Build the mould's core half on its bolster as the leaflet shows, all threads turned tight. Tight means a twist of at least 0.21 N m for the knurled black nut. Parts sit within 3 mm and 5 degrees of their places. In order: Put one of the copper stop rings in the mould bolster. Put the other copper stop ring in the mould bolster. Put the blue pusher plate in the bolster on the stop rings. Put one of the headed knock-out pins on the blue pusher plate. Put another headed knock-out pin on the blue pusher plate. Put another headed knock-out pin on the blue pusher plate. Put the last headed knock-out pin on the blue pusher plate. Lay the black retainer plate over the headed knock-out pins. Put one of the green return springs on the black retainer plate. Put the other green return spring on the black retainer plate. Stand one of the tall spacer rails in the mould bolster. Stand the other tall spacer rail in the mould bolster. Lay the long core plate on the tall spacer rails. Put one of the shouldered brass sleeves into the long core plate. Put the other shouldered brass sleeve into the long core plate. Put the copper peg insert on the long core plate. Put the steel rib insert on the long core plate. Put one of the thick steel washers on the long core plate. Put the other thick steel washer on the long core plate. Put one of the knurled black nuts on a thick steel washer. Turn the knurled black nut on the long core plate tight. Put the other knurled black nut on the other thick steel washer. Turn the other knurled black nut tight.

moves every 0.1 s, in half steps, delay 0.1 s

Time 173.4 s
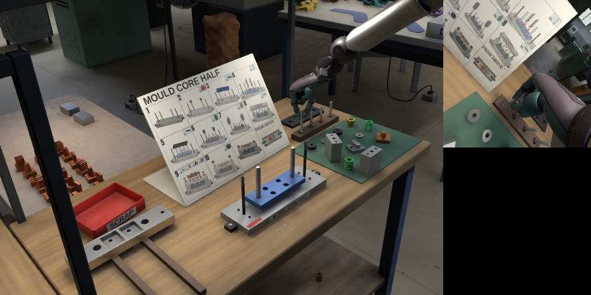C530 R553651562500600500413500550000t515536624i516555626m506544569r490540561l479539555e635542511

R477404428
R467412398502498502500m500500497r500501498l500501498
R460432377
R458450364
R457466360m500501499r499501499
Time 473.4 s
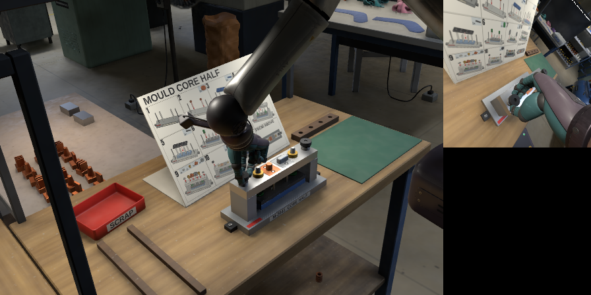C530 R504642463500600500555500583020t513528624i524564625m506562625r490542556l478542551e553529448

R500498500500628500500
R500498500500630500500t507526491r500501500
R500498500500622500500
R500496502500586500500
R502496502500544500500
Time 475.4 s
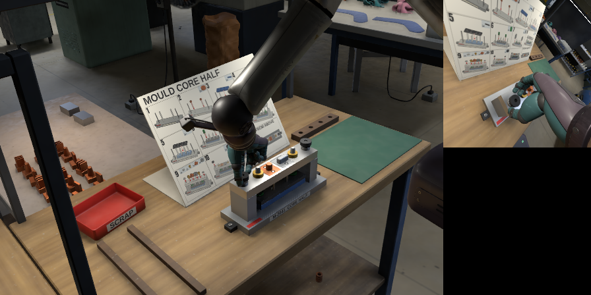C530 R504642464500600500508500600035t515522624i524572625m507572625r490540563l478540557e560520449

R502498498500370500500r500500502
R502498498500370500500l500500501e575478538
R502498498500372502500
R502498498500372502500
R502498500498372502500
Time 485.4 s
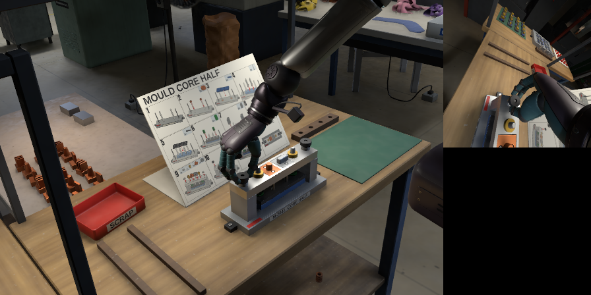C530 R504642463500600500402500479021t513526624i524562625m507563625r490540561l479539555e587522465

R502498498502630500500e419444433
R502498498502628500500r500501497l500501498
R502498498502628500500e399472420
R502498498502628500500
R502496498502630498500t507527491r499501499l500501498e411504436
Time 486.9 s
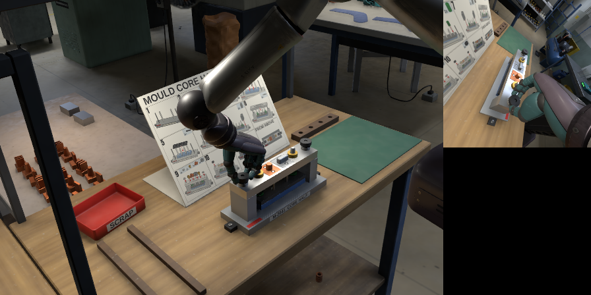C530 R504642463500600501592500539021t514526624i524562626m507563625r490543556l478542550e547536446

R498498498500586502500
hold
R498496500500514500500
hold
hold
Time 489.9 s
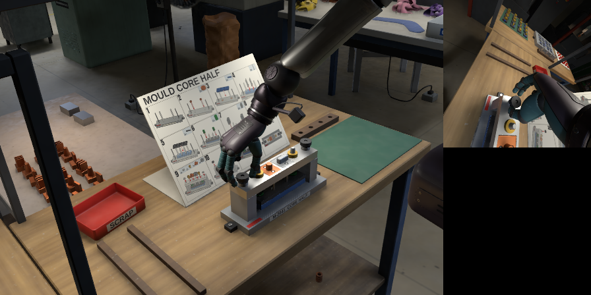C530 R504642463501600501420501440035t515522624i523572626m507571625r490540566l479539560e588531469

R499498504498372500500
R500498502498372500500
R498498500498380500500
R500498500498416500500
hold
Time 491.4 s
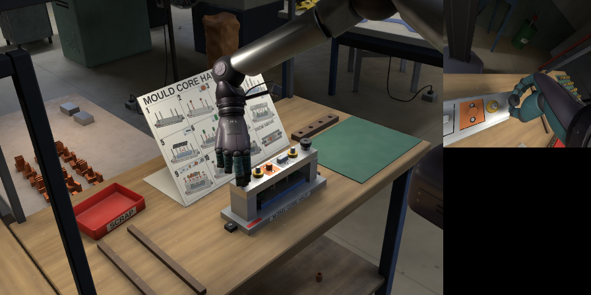C530 R504642463500600500501500400027t515525624i524565625m507567625r490540566l479539560e572546468

R504498499502522500500m500496500
R502498500502556502500m500495500
R502498500500592502500t500501500i500499500m499500500
R504498501500618502500t501511498i500495499m499496498r500500498l500500499
R504496501500628500500t502520495i499490498m499492496r500500497l500500497
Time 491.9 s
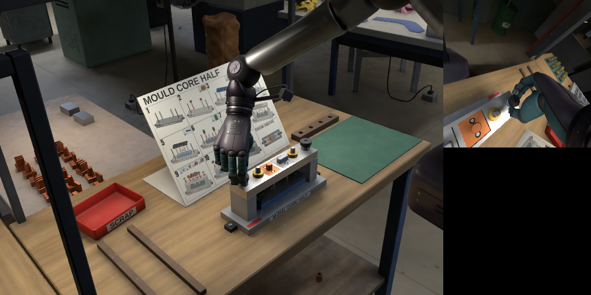C530 R504642463500600500455500411024t515525624i524565625m506563625r490540566l479539560e582540471

R502496500500630500500t503525492i498488496m500489495
R502498498500630502500r500500497
R502498498500630502500t504524492i498488496m500489496r500500497l501501498
R503496496500630502500l501501498
R503496496500630502500r500500497l501501498e429424434
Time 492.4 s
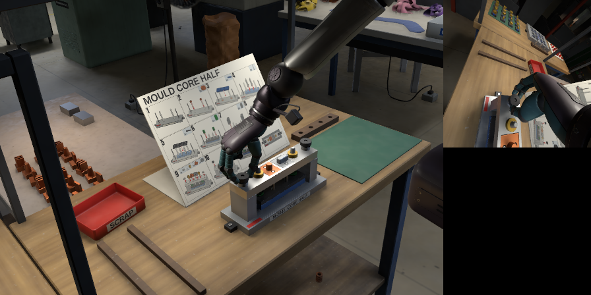C530 R504642464501600500401500488020t513527624i523563625m507562625r490540561l479540556e587523466

R503498496502630500500t505524492r500500497l500500498e403434418
R503498496502630500500
R503498496502630498500t507524492r500501497l500500498
R500496498502630500500e389480404
R500496498502630500500
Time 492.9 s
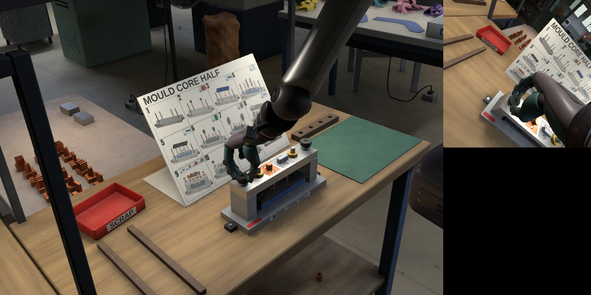C530 R504642464500600500436500577020t513527624i523563625m507562625r491541557l479540553e565513447

R500496498502628500500r499501499l500501498e425520448
R499498496500628498500
R499498496500630498500
R499498496500630500500t506525492r500502499
R499498496500630500500
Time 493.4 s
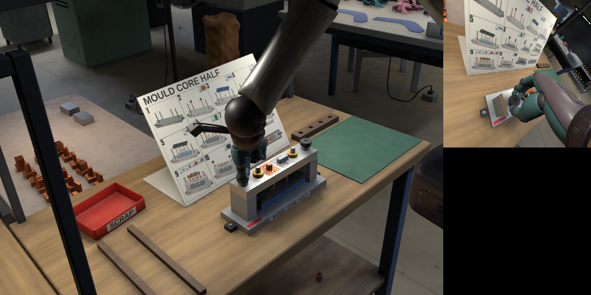C530 R504642464500600501528499596020t514527624i523563625m507561625r490542556l478541551e552520440

R498498498500628500500
R498498498498630500500
R498498498500630500500
R498498498500630502500
R498498500500622502500
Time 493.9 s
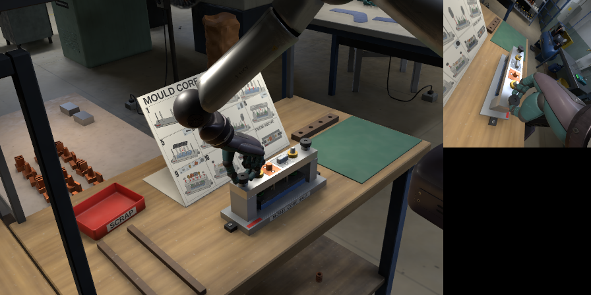C530 R504642463500600501596499529020t514528624i523563625m507562625r490543556l478541551e546535444

R498498500500586502500
R500498502
hold
hold
hold
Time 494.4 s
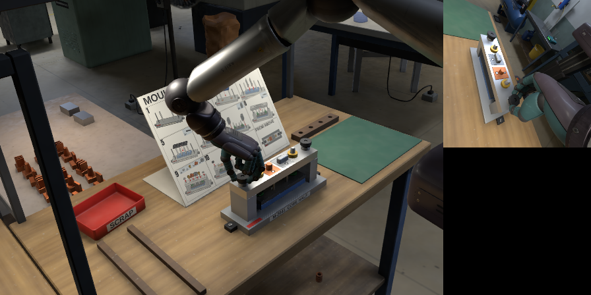C530 R504642463500600500600500492020t515528624i524564625m507562625r490543556l478541551e546540447

R500498502500494500500t503512497i499494498m499494498
R500498502500482500500t499500500i500499500m500499500
R500498502500446502500t500498500i500502500m500502500
R500498502500408502500t500496500i500504500m501504500e496452473
R500498502500380502500t501494500i500507500m500509500r500499502l500499501
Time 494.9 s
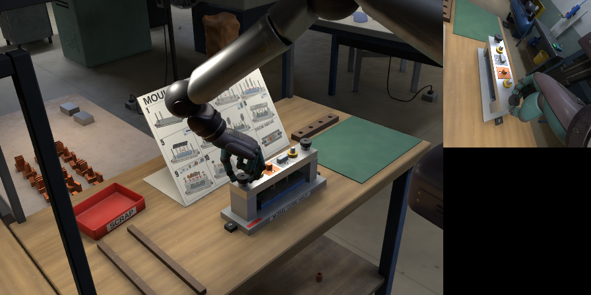C530 R504642463500600500598500519025t514525624i524566625m506564625r490543556l478541551e546537445

R500498500500372500500i500507500m500509500r500497503l500498505
R502496500500370500500t500498500i500503500m500507499r500499505
R502498498502370500500m500502500r500499503
R502498498502370500500t500501500m500499500r500501505
R502498498500370500500r500499505l501500502
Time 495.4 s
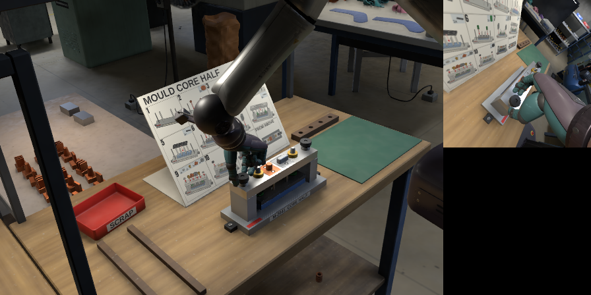C530 R504642464500600500537500593036t515521624i524572625m506573625r490541561l478539556e551521441

R502498498500370500500r500499505
R502496498500372500500
R502498498500372500500l500500502
R503498496500372500500
R505500497498370502500l500500502
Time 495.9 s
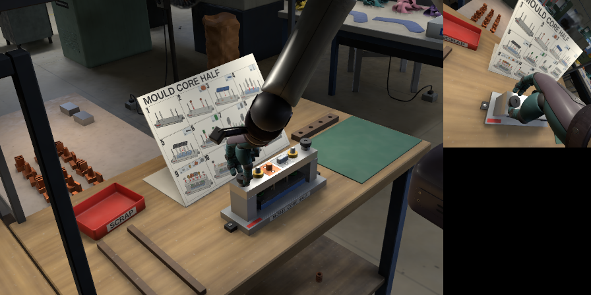C530 R503642463501600501442500582035t515522624i524572625m506572625r490540566l479539558e562512444

R504500499498370502500
R504498501498372502500
R502496502500372502500
R503496505500372502500e607584593
R503496509499372504500e577594577
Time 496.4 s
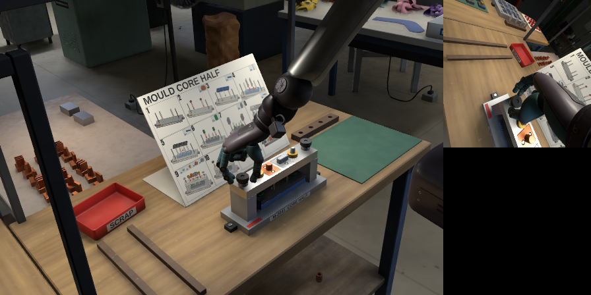C530 R504643462502600500400502496035t515522624i524572625m506572625r490540566l479539559e585521464

R501496508499372504500e540596557
R499496506497372504500
R499498504498372502500
R501498504498372500500
R500498502498372500500
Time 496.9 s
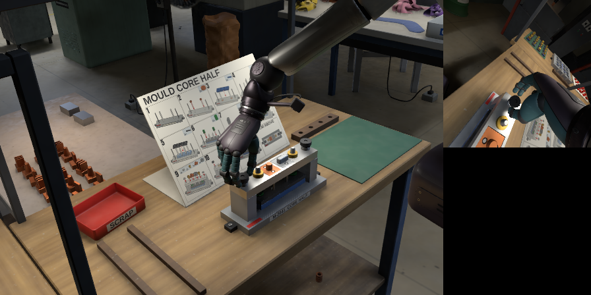C530 R504642463500600501449501414035t515522624i524572625m506572625r490540566l479539559e585540472

R500498502498378500500
R498498500498416500500
R498498500500458498500
hold
R502498500500498500500
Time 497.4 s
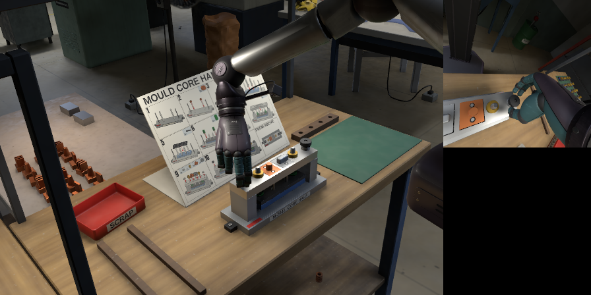C530 R504642463500600500504500400035t515522624i524572625m506572625r490540566l479539559e573547468

hold
hold
R500500500500504500500t500504500i500496500m500495500
hold
R502500500500506500500t500504500i500496500m500495500
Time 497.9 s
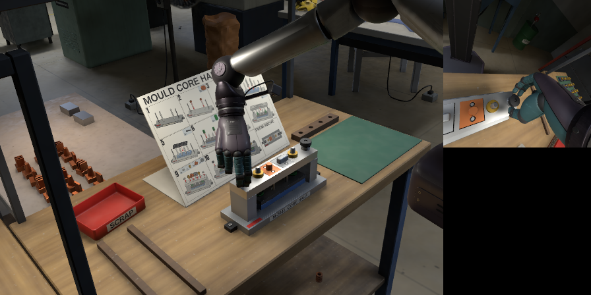C530 R504642463500600500503500400029t515524624i524569625m506568625r490540566l479539559e573548468

R504498499500506500500t500504500i500496500m500495500
R504498499500512500500i500496500m500495500
R504498499500522500500t500499500i500496500m500495500
R502498500500554502500i500495500m500499500
R502498500500586502500t501507499i500498500m500497499
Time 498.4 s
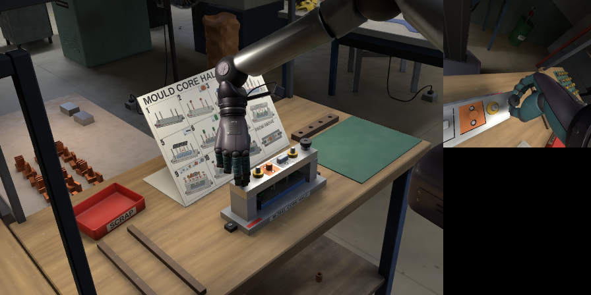C530 R504642463500600500488500401025t514524624i524564626m506563626r490540566l479539559e576546470

R504498501500610502500t502520495i499493498m499492497r500500498l500500498
R504498501500618500500t504532489i498488495m499487494r500500497
R502498498500620500500t505533487i497485494m499485492l501500497
R502498498500620502500t506533487i497484494m500484492r500500497
R503496496500620502500r500500497l501501498
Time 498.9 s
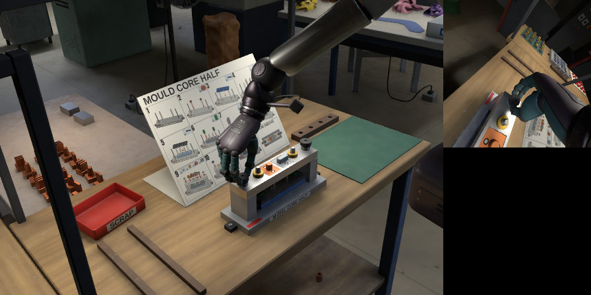C530 R504643464501600500417501444020t513528624i523563625m506562625r490540563l479539557e590533471

R503496496500620502500m499485494l501501498
R503496494500620500500r500500497l500500498
R501496494502620500500l500500498
R501498496502620500500e391434408
R501498496502620500500m501485493r500501497l500501498
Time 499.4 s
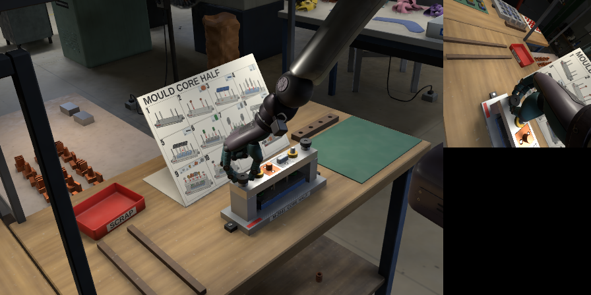C530 R504643464500600499405500532020t513528624i523563625m505561625r490540559l479540554e578516458

R500498498502620500500
R500496498502616500500e391478394
R501496496502598500500r499501499l500501499
R499498496502576498500
R499498496500562498500
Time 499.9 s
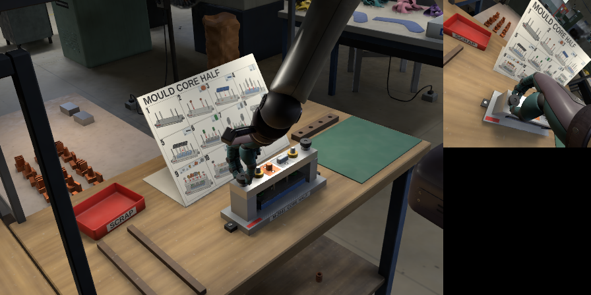C530 R504643464500600500457500590020t513528624i523563625m507562625r490541557l478542552e558511439

R499496496500556500500r500502499l500500499
R499496496500556500500
R499496496500554500500
R499498496500554500500
R498498498500554500500
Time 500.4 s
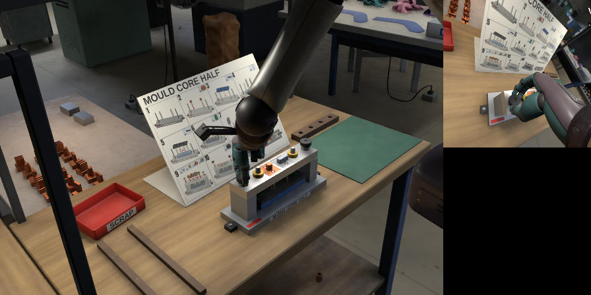C530 R504643464500600500498500600020t513528624i523563625m507562625r490543556l478542551e552514436

R498496498500556500500
R498496498500556500500
R498498498500556502500t509532487
R498496498500554502500
R498496498500556500500
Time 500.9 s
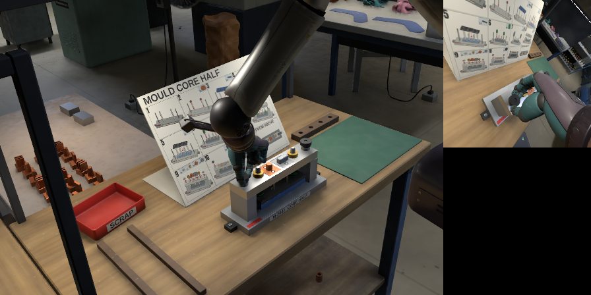C530 R504643463500600500539500592020t512528624i524563625m507563625r490543556l478542551e549520437

R498496498500554500500
R498498498500544500500
R498496498500530502500
R498496498500522502500t512532487m498482491
R500496498500520500500
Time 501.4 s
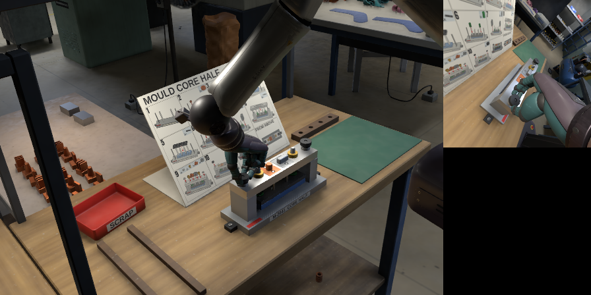C530 R504643463500600500564500577020t510528624i524563625m507564626r490543556l478542551e546524438

R500496498500520500500t514532487
R500496498500520500500
R502498498500494500500
hold
R504498501
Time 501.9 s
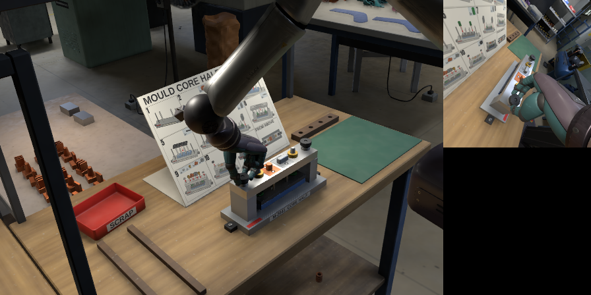C530 R504643463501600500567499574020t512528624i524564625m505563625r490543556l478542551e546525438

hold
Rt513532487i497483494m501484492
R502498500500506502500
R502498500500512502500
R500498500500520500500
R500498500500522500500
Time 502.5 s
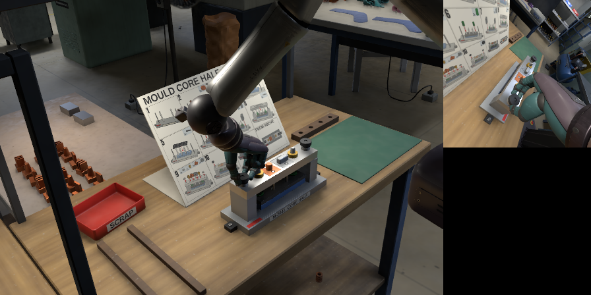C530 R504643463500600500569500573020t514528624i525563625m506563625r490543556l478542551e546526438

R502498500500524500500
R502498500500524500500t507532487m499482492
R502498500500524500500
R502498498500524500500
R504498499500524500500
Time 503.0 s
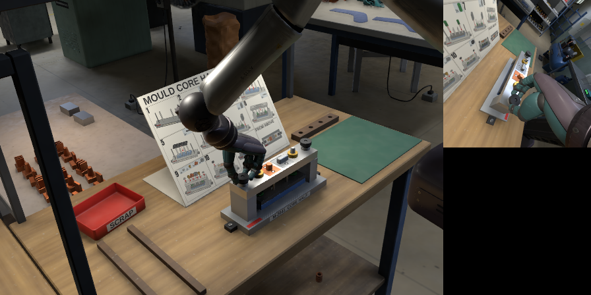C530 R504643463501600500580500560019t515529624i525562625m506564626r490543556l478542551e545529439

R504498499500524500500
R504498499500522500500
hold
hold
hold
